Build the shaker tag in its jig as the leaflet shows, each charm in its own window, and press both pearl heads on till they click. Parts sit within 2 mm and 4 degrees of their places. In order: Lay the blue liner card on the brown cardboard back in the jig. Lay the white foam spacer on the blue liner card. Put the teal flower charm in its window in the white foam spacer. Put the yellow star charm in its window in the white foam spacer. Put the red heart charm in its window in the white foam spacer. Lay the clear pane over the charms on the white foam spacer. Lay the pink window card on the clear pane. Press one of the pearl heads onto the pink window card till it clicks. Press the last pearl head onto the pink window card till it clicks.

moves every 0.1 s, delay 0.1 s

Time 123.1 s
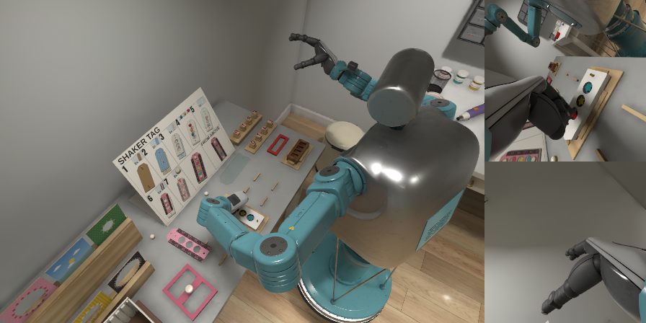C552 R543639470400495492494467594096t515488623i521606624m504606625e624696496 L495734380489595529430513430000t521456580i517452624m506457574e521657304

L499500500501482494500e514513487
L499500500502482493500e514512488
L499500500502482493500e513510490
L499500500501483493500e513508491
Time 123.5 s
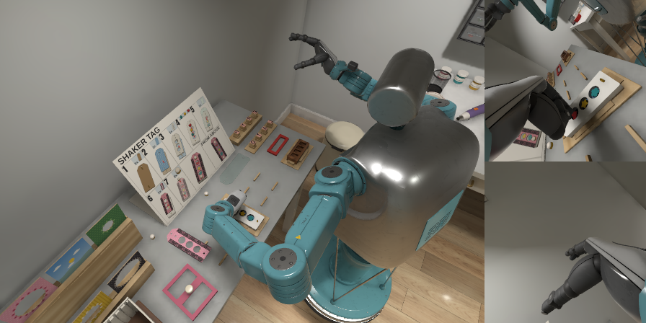C552 R544639470400495492494467594096t515488623i521606624m504606625e624696496 L495734380491595528452521415000t521456580i517452624m506457574e526661299

L499499500501483494500e513507492
L499499500502482494500
L499500500502482493500e512505493
L499500500502483493500
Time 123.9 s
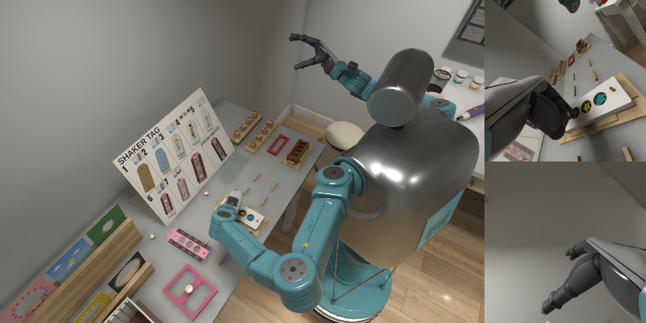C552 R543639470400495492494467594096t515488623i521606624m504606625e624696496 L494734380493596528478526406000t521456580i517452624m506457574e532664296

L499500501502483494500e511502495
L499500500501482493500e511500496
L499499500501482493500
L499500500501483494500
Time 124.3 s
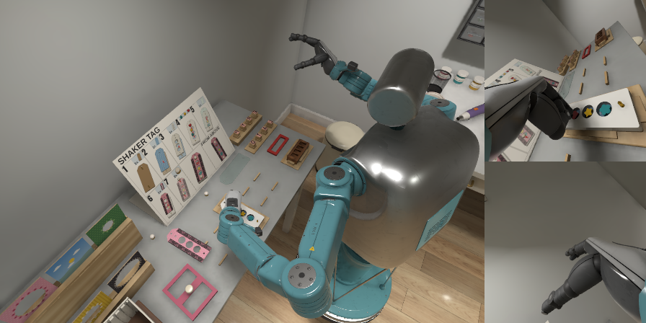C552 R543639470400495492494467594096t515488623i521606624m504606625e624696496 L494734380495596529505529405000t521456580i517452624m506457574e536665294

L499500500501485495500
L499500500501489496500e504496499
L500500500501492497500
L500500500
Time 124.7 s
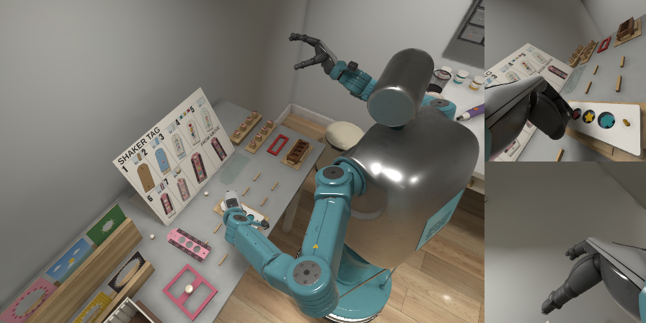C552 R543639470400495492494467594096t515488623i521606624m504606625e624696496 L494734380497596529528529409000t521456580i517452624m506457574e538661294

hold
hold
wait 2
L500501501
L499503502
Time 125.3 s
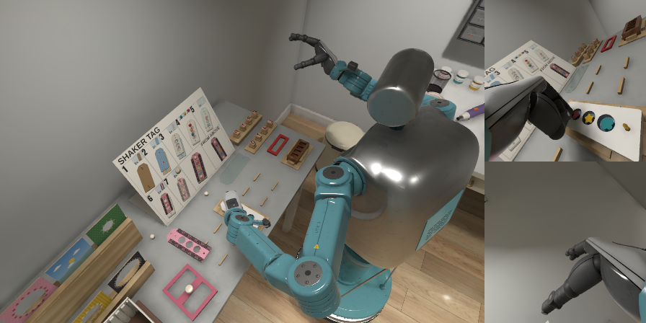C552 R543639470400495492494467594096t515488623i521606624m504606625e624696496 L494734380497595530532529410000t521456580i517452624m506457574e539661294

L499504503
L499505502
L500505501
L500504500
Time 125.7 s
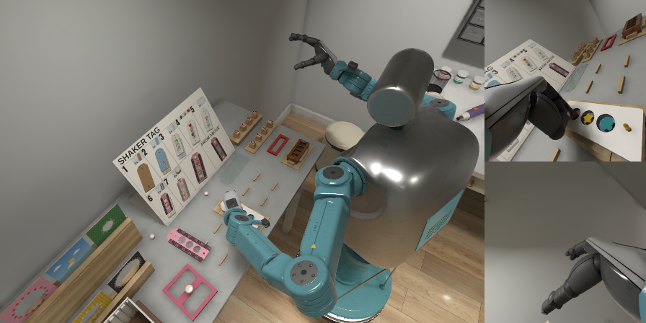C552 R543639470400495492494467594096t515488623i521606624m504606625e624696496 L493736381497595530532529410000t521456580i517452624m506457574e537662294

L500504500
L500505500
hold
L500500500
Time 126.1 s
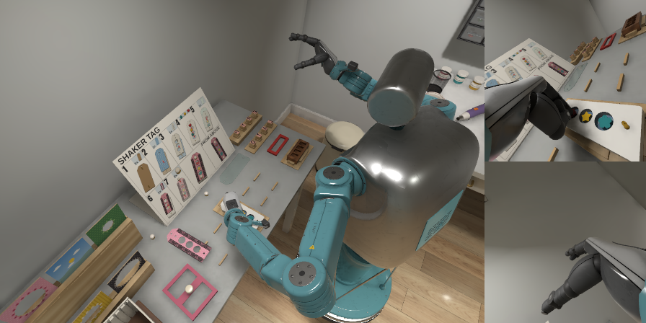C552 R544639470400495492494467594096t515488623i521606624m504606625e624696496 L493737381497595530532530410000t521456580i517453624m506457574e536663294

hold
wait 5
L501500500
L502501499
L502501499
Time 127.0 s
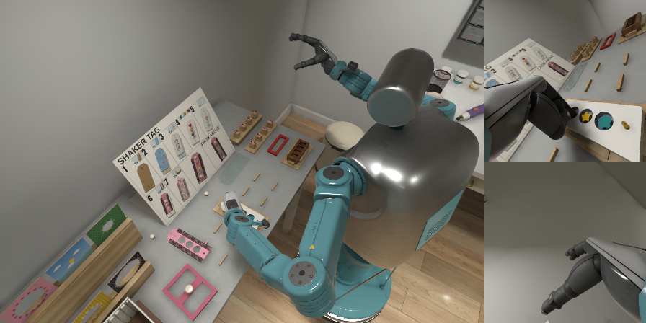C552 R543639470400495492494467594096t515488623i521606624m504606625e624696496 L494737381497595530532529410000t521456580i517452624m506457574e536663294

L502500499
L502500499
L502501499
L502501499
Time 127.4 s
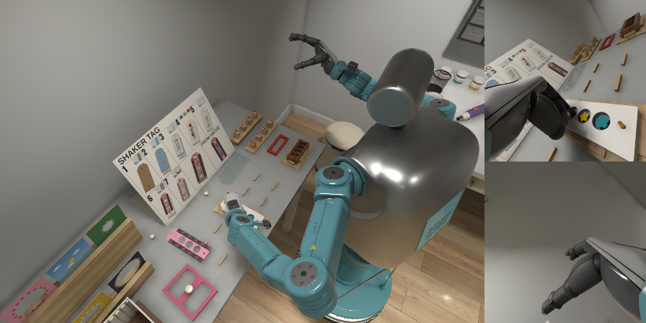C552 R543639470400495492494467594096t515488623i521606624m504606625e624696496 L494737381497595530532529410000t521456580i517452625m506457574e537663294

L502501499
hold
hold
hold
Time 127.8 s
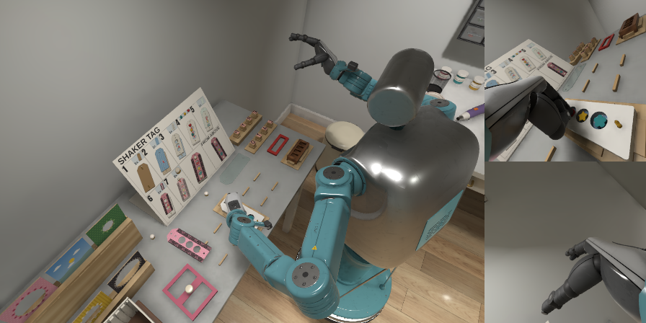C552 R543639470400495492494467594096t515488623i521606624m504606625e624696496 L495737380497595530532529410000t521456580i517452625m506457574e538663293

hold
hold
hold
L501501500
hold
hold
L501501500
Li500501499
hold
Li500502499
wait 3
Li500502499
Li501503499
L501501500i501504499
